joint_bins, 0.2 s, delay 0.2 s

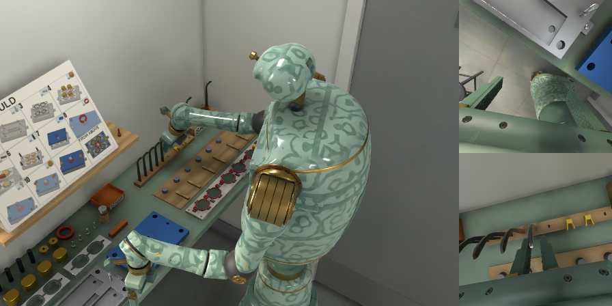R joints 23 23 -14 78 40 -86 54, 531 -360 926, 39 -14 -91, -33 -94 0, 17. L joints 10 -5 9 97 41 -131 38, 387 263 910, 0 0 -100, 0 -100 0, 110. Torso joints 498. Base. Camera -93 1138 2321, 18 -73 -66, -97 -26 1

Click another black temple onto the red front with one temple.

134 127 127 117 127 135 123 40 128 128 128 128 128 128 128 255 128 128 128 128
